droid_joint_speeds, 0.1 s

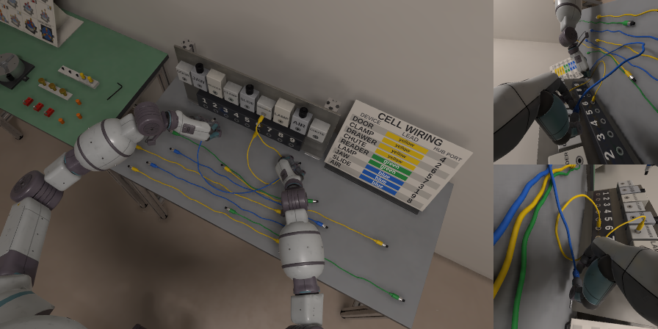R joints 72 32 -49 80 37 -31 -45, 971 -178 27, 75 -25 -61, 37 93 7, 0, tips 24 43 133, 27 73 135, 9 54 83. L joints 81 42 -45 97 72 -50 -73, 887 154 225, 78 -2 -62, 3 100 1, 1, tips 25 -43 133, 27 -73 136, 9 -56 79. Torso joints 442. Base. Camera 365 -266 1279, 37 20 -91, 46 -89 0

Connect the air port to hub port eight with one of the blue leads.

[0.01, 0.05, 0.04, 0.16, -0.03, -0.13, 0.07, 1.00, 0.000, 0.000, 0.000, 0.000, 0.000, 0.000, 0.000, 0.000, 0.000, 0.00, 0.00, 0.00, 0.00, 0.00, 0.00, 0.00, 1.00, 0.000, 0.000, 0.000, 0.000, 0.000, 0.000, 0.000, 0.000, 0.000, 0.000, 0.000, 0.000, 0.00]
